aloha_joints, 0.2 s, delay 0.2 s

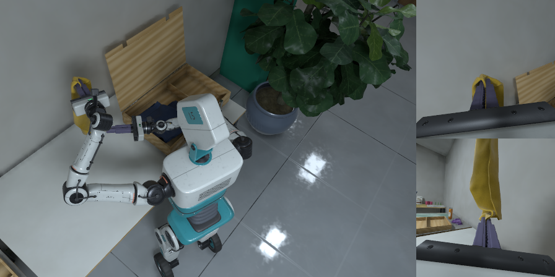R joints 70 11 -85 94 -37 -12 -73, 491 254 1121, 34 94 9, 94 -34 -2, 3. L joints 135 65 -70 106 74 -82 37, 493 338 1488, 98 -1 -19, -2 -100 -3, 4. Torso joints 376. Base. Camera -505 532 2528, 42 -40 -82, -54 -83 13
[2.357, 1.136, -1.230, 1.844, 1.296, -1.433, 0.654, 0.03, 1.219, 0.196, -1.487, 1.636, -0.640, -0.202, -1.269, 0.02, 0.376, 0.000, 0.000, 0.000]

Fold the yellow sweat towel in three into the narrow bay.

[2.282, 1.299, -1.213, 1.830, 1.374, -1.336, 0.455, 0.00, 1.811, 0.279, -1.802, 1.757, -0.185, -0.181, -1.116, 0.00, 0.376, 0.000, 0.000, 0.000]
